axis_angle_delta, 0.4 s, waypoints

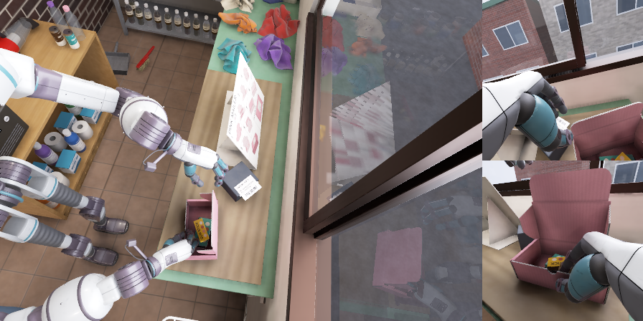R 600 -23 878, 0 60 -80, 96 23 18, 0, tips 24 53 150, 30 71 154, 6 70 153. L 662 118 1114, 25 -24 -94, -95 -25 -19, 34, tips 22 -31 153, 30 -85 155, 5 -86 154. Base. Camera 730 -200 1949, 3 44 -90, 98 16 11

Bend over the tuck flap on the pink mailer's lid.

right position: -0.2 0.2 -0.8; rotation: -0.51 0.81 0.30 0.8; thumb: -0.1 1.3 -0.5; index: -0.1 -1.3 -0.5; middle: 0.0 -0.5 -0.2
left position: 1.6 -3.1 -0.7; rotation: 0.94 0.27 -0.22 16.1; gripper: 3.4; thumb: 0.0 0.0 0.0; index: 0.0 0.0 0.0; middle: 0.0 0.0 0.0
base: 0.0 0.0 0.0
